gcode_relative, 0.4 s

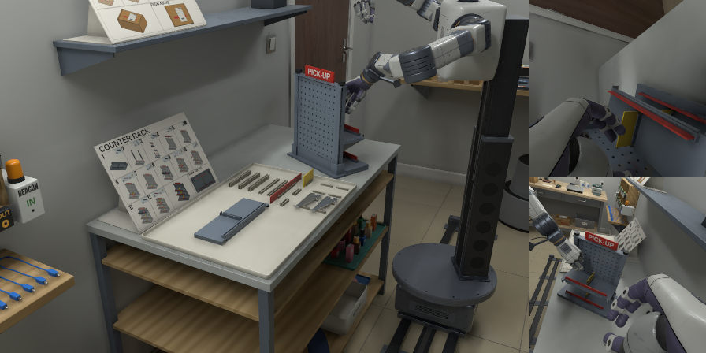R 380 -331 518, -22 35 -91, 73 68 9, 13, tips 15 33 124, 24 61 125, 7 61 125, -10 40 66, -22 39 59. L 474 120 237, 47 23 -85, -28 95 11, 42, tips 15 -18 125, 24 -75 125, 7 -75 126, -10 -40 66, -21 -39 59. Base. Camera 552 2040 791, 12 -91 -40, -99 -12 -2

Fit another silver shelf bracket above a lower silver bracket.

T1 G91 G1 X0.0 Y0.0 Z0.0 A0.0 B0.0 C0.0 S13.7
T2 G91 G1 X-35.4 Y50.3 Z-10.2 A4.5 B5.4 C-14.4 S42.7
